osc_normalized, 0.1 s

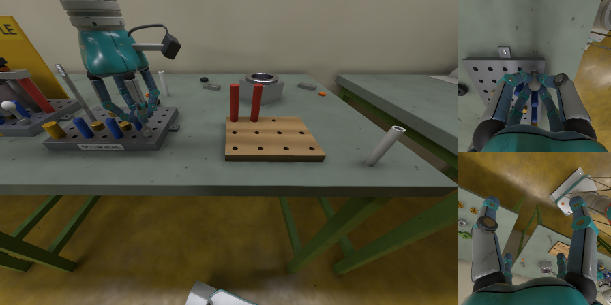R 313 -440 1195, 0 -1 -100, 0 100 -1, 126, tips 0 -73 123, 72 0 123, 0 72 123, -72 0 123. L 355 268 893, 0 0 -100, -46 -89 0, 10, tips 0 13 123, 13 0 122, 0 -11 123, -11 0 123. Base. Camera 157 26 1030, 71 23 -66, 31 -95 0

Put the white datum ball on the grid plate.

[0.000, 0.000, 0.000, 0.000, 0.000, 0.000, -1.00, 0.000, 0.000, 0.000, 0.000, 0.000, 0.000, 0.000, 0.000, 0.000, 0.000, 0.000, 0.000, 0.000, 0.000, 0.000, 0.000, 0.000, 0.000, 1.00, 0.000, 0.000, 0.000, 0.000, 0.000, 0.006, 0.000, 0.000, 0.000, 0.000, 0.000, 0.000, 0.000, 0.000, 0.000]
